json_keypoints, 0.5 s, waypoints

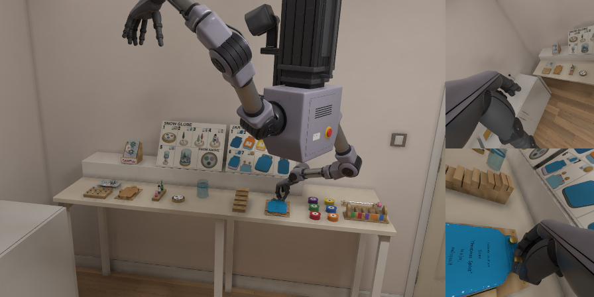R 342 -450 894, -2 1 -100, 100 -8 -2, 8, tips 16 37 123, 22 61 124, 5 59 124, -12 43 56, -28 40 51. L 293 484 1753, 0 0 -100, -100 0 0, 96, tips 15 12 123, 26 -105 124, 5 -106 125, -16 -106 122, -40 -102 103. Base. Camera -720 1244 1783, 64 -71 -29, -74 -67 2
{"right": {"points": [344.0, -451.0, 1013.6, 328.3, -448.8, 893.9, 355.9, -451.1, 893.4], "thumb": [15.6, 37.3, 122.6], "index": [21.7, 60.5, 124.4], "middle": [5.0, 59.4, 124.3], "ring": [-11.8, 43.0, 55.9], "little": [-27.7, 39.8, 50.9]}, "left": {"points": [293.0, 483.6, 1872.8, 235.1, 483.5, 1752.7, 351.1, 483.5, 1752.8], "thumb": [15.0, 12.0, 123.1], "index": [25.9, -105.4, 124.4], "middle": [5.0, -106.2, 125.3], "ring": [-16.1, -106.4, 121.7], "little": [-39.7, -102.0, 103.2]}, "base": [0.0, 0.0, 0.000]}

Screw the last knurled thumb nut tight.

{"right": {"points": [344.9, -450.3, 1012.3, 339.9, -441.2, 892.4, 348.9, -459.0, 892.3], "thumb": [19.5, 60.8, 112.1], "index": [20.6, 48.1, 119.6], "middle": [5.0, 46.2, 118.2], "ring": [-11.6, 42.3, 55.7], "little": [-27.3, 39.5, 51.3]}, "left": {"points": [293.1, 483.5, 1873.1, 235.1, 483.5, 1753.1, 351.1, 483.5, 1753.1]}, "base": [0.7, -0.3, -0.001]}
